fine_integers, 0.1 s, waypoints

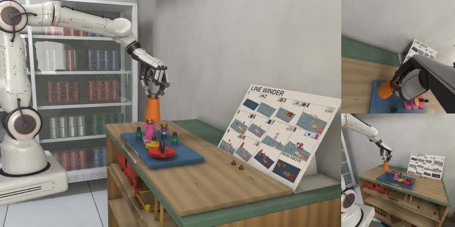R 573 -54 213, 0 0 -100, 77 -64 0, 15, tips 22 48 176, 34 84 178, 9 85 177, -15 60 79, -31 59 72. Base. Camera -91 -1173 389, 55 81 -20, 83 -56 2
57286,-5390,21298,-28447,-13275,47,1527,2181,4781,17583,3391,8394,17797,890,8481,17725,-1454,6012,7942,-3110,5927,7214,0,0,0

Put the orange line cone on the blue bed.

57218,-5312,19728,-28437,-13270,36,157,2243,6149,17168,3282,7663,17603,874,8014,17516,-1487,6057,7899,-3044,5919,7210,-8,11,-1
